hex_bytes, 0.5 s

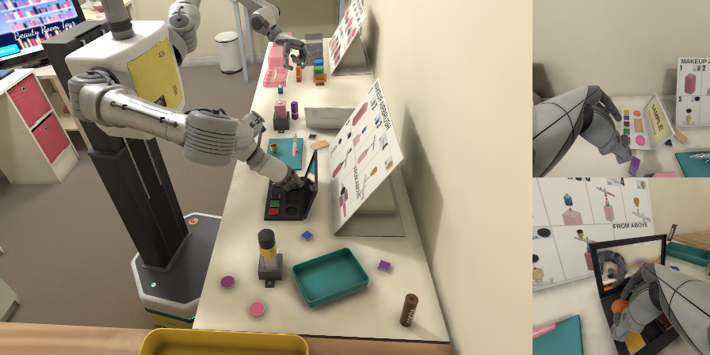R 10 763 891, 38 86 34, 66 1 -75, 16, tips 16 28 122, 18 72 124, 7 47 75, -11 44 66. L 62 579 1341, 7 82 -57, -99 0 -12, 16, tips 16 -28 122, 18 -73 123, 7 -47 80, -11 -44 71. Base. Camera 778, -7 64 77, 99 10 0

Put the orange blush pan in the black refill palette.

7F47FD816800800800C5F7F279C7FF7F486680A800800800800800800800800800800800800D85800800800800800800800800800800800800800800800
